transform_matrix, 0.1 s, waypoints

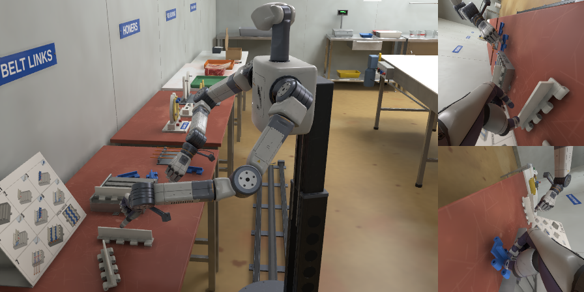R 476 -92 43, 52 -17 -84, 31 95 0, 0, tips 15 37 124, 16 54 126, 6 44 69, -10 41 61, -22 40 55. L 667 240 77, 58 -20 -79, 32 95 0, 9, tips 15 -29 124, 15 -64 125, 7 -43 74, -10 -40 66, -21 -39 59. Base. Camera 610 1558 848, -19 -91 -36, -98 20 0
right matrix: -0.795 0.306 0.523 0.476 0.257 0.952 -0.167 -0.092 -0.549 0.002 -0.836 0.043; gripper: 0.000; thumb: 0.015 0.037 0.124; index: 0.016 0.054 0.126; middle: 0.006 0.044 0.069; ring: -0.010 0.041 0.061; little: -0.022 0.040 0.055
left matrix: -0.750 0.324 0.576 0.667 0.255 0.946 -0.201 0.240 -0.610 -0.004 -0.792 0.077; gripper: 0.009; thumb: 0.015 -0.029 0.124; index: 0.015 -0.064 0.125; middle: 0.007 -0.043 0.074; ring: -0.010 -0.040 0.066; little: -0.021 -0.039 0.059
base: 0.000 0.000 0.000

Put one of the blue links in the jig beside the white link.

right matrix: -0.795 0.307 0.523 0.481 0.257 0.952 -0.168 -0.091 -0.549 0.001 -0.836 0.097; thumb: 0.015 0.041 0.123; index: 0.017 0.049 0.124; ring: -0.010 0.041 0.062
left matrix: -0.753 0.323 0.573 0.667 0.248 0.946 -0.208 0.240 -0.609 -0.015 -0.793 0.077
